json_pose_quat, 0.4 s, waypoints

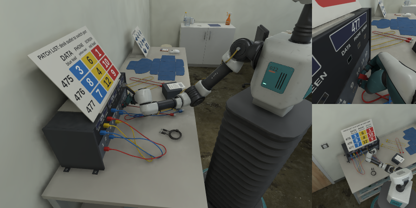R 461 -574 87, 46 -44 -77, -66 -75 4, 4, tips 15 34 124, 16 61 125, 7 45 63, -10 43 56, -22 42 51. Base. Camera 810 200 683, -49 -65 -58, -80 60 0
{"arm": {"position": [0.461, -0.574, 0.087], "rotation": [0.136, 0.882, -0.326, 0.311], "gripper": 0.004, "thumb": [0.015, 0.034, 0.124], "index": [0.016, 0.061, 0.125], "middle": [0.007, 0.045, 0.063], "ring": [-0.010, 0.043, 0.056], "little": [-0.022, 0.042, 0.051]}, "base": [0.000, 0.000, 0.000]}

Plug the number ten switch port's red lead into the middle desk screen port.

{"arm": {"position": [0.438, -0.552, 0.106], "rotation": [0.138, 0.880, -0.329, 0.314], "gripper": 0.014, "thumb": [0.015, 0.026, 0.124], "index": [0.015, 0.066, 0.125], "middle": [0.007, 0.044, 0.069], "ring": [-0.010, 0.041, 0.060], "little": [-0.022, 0.040, 0.054]}}
